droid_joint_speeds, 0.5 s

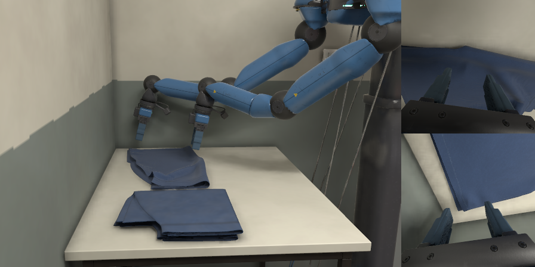R joints 22 48 51 4 -85 -14, 709 -449 76, 26 -3 -97, 13 99 0, 60. L joints -50 45 58 -8 -94 42, 508 -253 79, 20 -2 -98, 13 99 0, 60. Torso joints 629. Base. Camera 795 1225 466, -20 -95 -22, -98 20 1

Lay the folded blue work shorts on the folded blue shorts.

[0.00, 0.00, 0.00, 0.00, 0.00, 0.00, 0.36, 0.00, 0.00, -0.05, 0.00, 0.06, 0.01, 0.36, 0.000, 0.000, 0.000, 0.000]
